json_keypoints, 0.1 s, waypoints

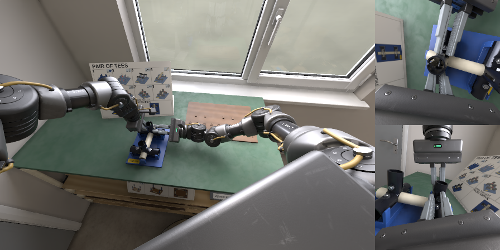R 588 -82 83, 53 85 0, 75 -47 46, 15. L 620 -34 83, 17 -21 -96, -82 51 -26, 8. Base. Camera 120 -33 655, 57 -27 -77, -43 -90 0
{"right": {"points": [525.1, -183.9, 82.1, 575.3, -73.8, 74.6, 601.5, -90.1, 90.7]}, "left": {"points": [598.8, -9.7, 198.9, 608.1, -27.2, 79.7, 631.4, -41.7, 87.0]}, "base": [0.0, 0.0, 0.000]}

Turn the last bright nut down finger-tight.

{"right": {"points": [526.8, -184.7, 82.1, 577.8, -75.0, 80.1, 602.6, -90.5, 85.2]}, "left": {"points": [599.1, -10.2, 199.4, 611.8, -29.5, 81.2, 628.5, -40.0, 86.5]}, "base": [0.0, -0.1, 0.000]}
